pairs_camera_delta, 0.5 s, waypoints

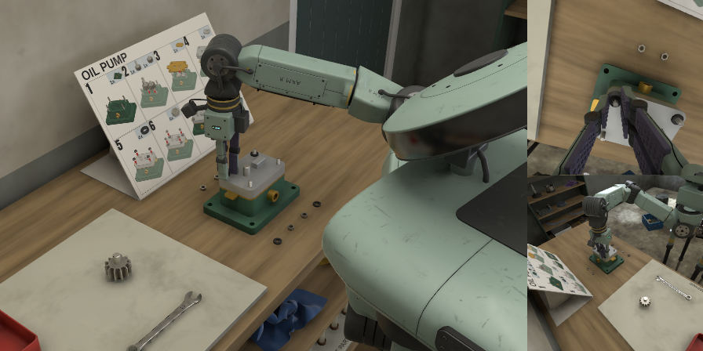R -78 -15 1315, -1 82 57, 29 -55 78, 15. Base. Camera 848, 1 -82 -57

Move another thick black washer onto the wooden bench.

position x=-7 y=-22 z=-13 rotation rx=+0.0 ry=-0.1 rz=-0.1 grip=-15 | base forward=+0 left=+0 turn_left=+0.0
